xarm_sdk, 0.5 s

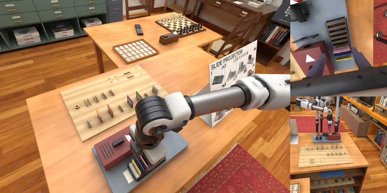R 554 125 108, -1 0 -100, -94 -35 0, 66. Base. Camera 402 205 578, 62 -24 -75, -26 -96 9
arm.set_servo_cartesian([553.7, 125.4, 107.8, 179.7, 0.3, -69.6])
arm.set_gripper_position(511)
base.move(0.0, 0.0, 0.0)

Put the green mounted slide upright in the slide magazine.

arm.set_servo_cartesian([658.8, 104.5, 128.4, 179.6, 0.3, -69.6])
base.move(0.1, 0.1, 0.0)
